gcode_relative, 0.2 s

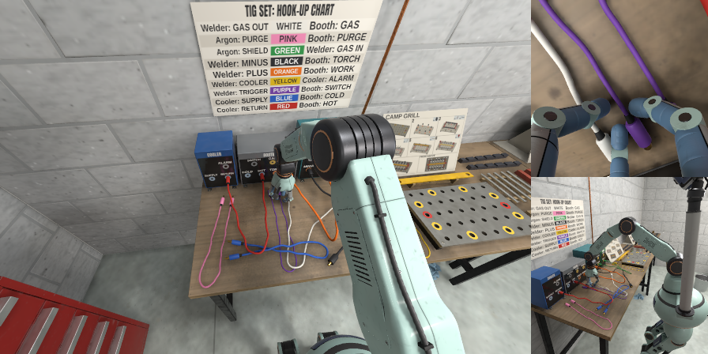R 561 57 16, 3 0 -100, 87 49 3, 23, tips 0 -19 146, 16 10 147, -17 10 147. Base. Head -8 46. Camera 52 199 685, 69 -10 -72, -14 -99 0

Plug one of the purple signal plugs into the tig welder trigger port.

G91 G1 X-0.6 Y0.9 Z-1.3 A-0.1 B-2.4 C0.0 S15.3
M100 (thumb) 0.0 1.6 0.0
M100 (index) -1.8 -1.0 0.1
M100 (middle) 1.0 -0.8 0.1
